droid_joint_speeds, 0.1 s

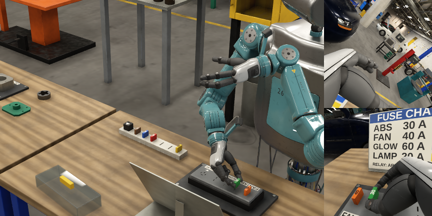R joints 27 23 -45 111 40 -50 53, 423 45 76, -18 74 -65, 97 24 1, 12, tips 16 28 124, 15 65 125, 6 44 63. L joints 74 12 -53 131 11 -96 146, 476 -43 442, 51 -85 -10, -84 -52 15, 96, tips 15 12 123, 21 -106 124, 4 -106 125. Torso joints 338. Base. Camera 1403 937 1035, -54 -70 -47, -79 61 0

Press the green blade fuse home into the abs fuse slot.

[-0.06, 0.03, -0.02, -0.03, -0.02, 0.13, -0.07, 1.00, 0.000, 0.000, 0.000, 0.000, 0.000, 0.000, 0.000, 0.000, 0.000, 0.00, 0.00, 0.00, 0.00, 0.00, 0.00, 0.00, 0.00, 0.000, 0.000, 0.000, 0.000, 0.000, 0.000, 0.000, 0.000, 0.000, 0.000, 0.000, 0.000, 0.00]
